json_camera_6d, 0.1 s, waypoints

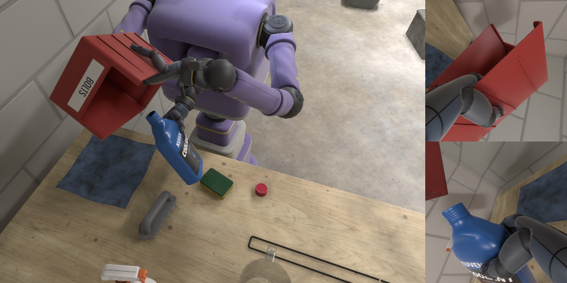R -127 -21 950, 18 77 -61, -86 43 28, 53, tips 17 6 106, 26 75 107, 7 75 107. L -178 -200 685, -72 -68 -15, 69 -65 -33, 0, tips 17 -32 104, 26 -44 106, 7 -44 106. Camera 980, -3 -60 -80
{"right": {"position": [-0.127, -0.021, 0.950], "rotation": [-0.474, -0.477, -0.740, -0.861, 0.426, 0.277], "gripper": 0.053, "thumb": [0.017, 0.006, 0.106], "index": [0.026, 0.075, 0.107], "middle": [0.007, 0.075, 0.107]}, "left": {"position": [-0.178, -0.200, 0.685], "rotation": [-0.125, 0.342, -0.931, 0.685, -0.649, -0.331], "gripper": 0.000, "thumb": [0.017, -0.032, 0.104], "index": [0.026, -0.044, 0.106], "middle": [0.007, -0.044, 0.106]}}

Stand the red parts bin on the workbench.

{"right": {"position": [-0.134, -0.025, 0.948], "rotation": [-0.423, -0.469, -0.775, -0.879, 0.419, 0.227], "gripper": 0.038, "thumb": [0.021, 0.045, 0.097], "index": [0.026, 0.047, 0.099], "middle": [0.007, 0.059, 0.105]}, "left": {"position": [-0.172, -0.221, 0.654], "rotation": [-0.124, 0.340, -0.932, 0.687, -0.648, -0.328], "gripper": 0.000, "thumb": [0.019, -0.061, 0.089], "index": [0.026, -0.023, 0.091], "middle": [0.007, -0.033, 0.099]}}
